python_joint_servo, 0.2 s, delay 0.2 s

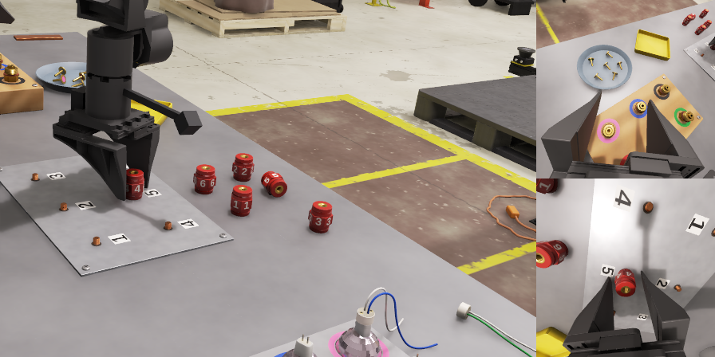R joints 31 21 103 57 91 -94, 385 -157 20, 0 -1 -100, -81 -58 1, 48. L joints -49 -15 143 45 39 100, 315 352 109, 64 -45 -62, -57 -82 2, 75. Camera 60 -1019 454, 48 78 -40, 87 -47 12
right.servo_j([0.543, 0.369, 1.796, 0.987, 1.581, -1.647])
right.gripper.move(0.048)
left.servo_j([-0.862, -0.261, 2.504, 0.782, 0.676, 1.739])
left.gripper.move(0.075)

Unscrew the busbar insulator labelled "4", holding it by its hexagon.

right.servo_j([0.536, 0.437, 1.684, 1.018, 1.576, -1.164])
